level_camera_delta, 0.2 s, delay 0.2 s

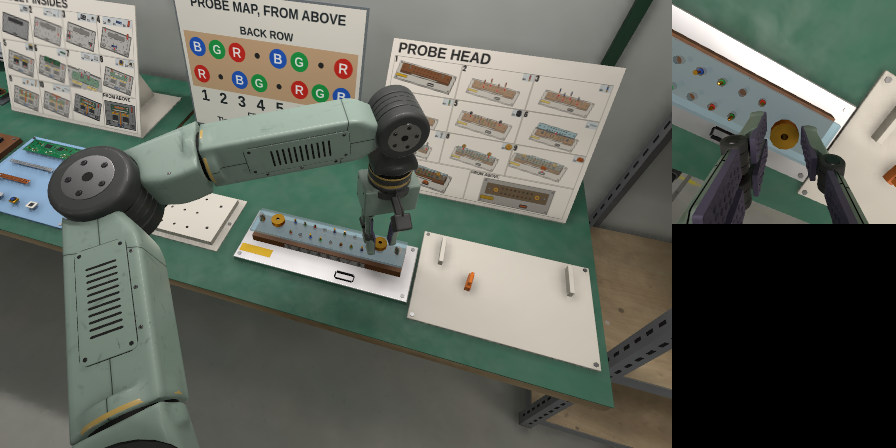R 75 541 411, 0 100 0, 98 0 19, 30. Base. Camera 621, -1 77 63, 100 1 0

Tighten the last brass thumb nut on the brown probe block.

R500504501500397500500 B500500500
